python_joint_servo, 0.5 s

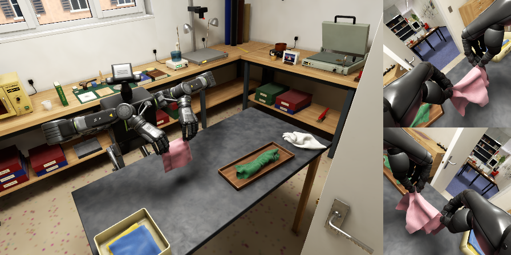R joints 132 36 -96 99 85 -60 56, 566 -54 224, 16 20 -97, 94 28 21, 0, tips 19 40 123, 22 55 126, 5 53 125, -13 48 122, -27 50 110. L joints 130 36 -93 99 83 -62 55, 566 56 227, 16 -21 -97, -93 30 -22, 0, tips 14 -39 124, 21 -52 126, 4 -54 126, -12 -47 122, -28 -49 109. Torso joints 180. Base. Camera 1288 -384 823, -70 47 -54, 59 80 -8
right.servo_j([2.298, 0.635, -1.677, 1.736, 1.477, -1.046, 0.974])
right.gripper.move(0.000)
right.move_thumb(0.019, 0.040, 0.123)
right.move_index(0.022, 0.055, 0.126)
right.move_middle(0.005, 0.053, 0.125)
right.move_ring(-0.013, 0.048, 0.122)
right.move_little(-0.027, 0.050, 0.110)
left.servo_j([2.265, 0.620, -1.624, 1.726, 1.457, -1.076, 0.959])
left.gripper.move(0.000)
left.move_thumb(0.014, -0.039, 0.124)
left.move_index(0.021, -0.052, 0.126)
left.move_middle(0.004, -0.054, 0.126)
left.move_ring(-0.012, -0.047, 0.122)
left.move_little(-0.028, -0.049, 0.109)
torso.move(0.180)
base.move(0.000, 0.000, 0.000)

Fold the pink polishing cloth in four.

right.servo_j([2.297, 0.638, -1.677, 1.736, 1.478, -1.046, 0.971])
right.move_thumb(0.019, 0.070, 0.107)
right.move_index(0.019, 0.035, 0.117)
right.move_middle(0.005, 0.044, 0.120)
left.servo_j([2.265, 0.618, -1.624, 1.725, 1.457, -1.077, 0.960])
left.move_thumb(0.017, -0.056, 0.118)
left.move_index(0.020, -0.042, 0.122)
left.move_middle(0.004, -0.047, 0.123)
base.move(-0.002, -0.096, 0.000)
